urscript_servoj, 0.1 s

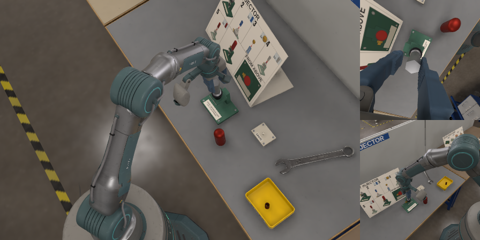R joints -40 41 93 0 46 -70, 487 385 182, 0 0 -100, -94 -35 0, 40. Torso joints 254. Base. Camera 347 -415 1680, -1 43 -90, 94 -31 -16
servoj([-0.6999, 0.7097, 1.6222, 0.0007, 0.8035, -1.2244])
rq_move(143)
set_torso([0.254])
set_base([0.000, 0.000, 0.0000])

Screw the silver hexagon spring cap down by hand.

servoj([-0.6992, 0.7103, 1.6207, 0.0035, 0.8043, -1.2657])
rq_move(205)
set_base([0.000, 0.000, -0.0001])
